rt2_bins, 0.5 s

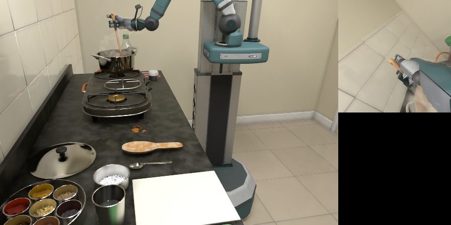R 0 -626 1192, 48 -88 -2, -87 -47 -13, 0, tips 54 100 78, 23 46 56, 5 45 54. Base. Camera 1446 -395 1343, -91 6 -41, 7 100 0

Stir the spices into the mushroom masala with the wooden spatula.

0 61 95 128 128 128 105 255 134 126 129 128 128 128 128 128 128 128 128 128
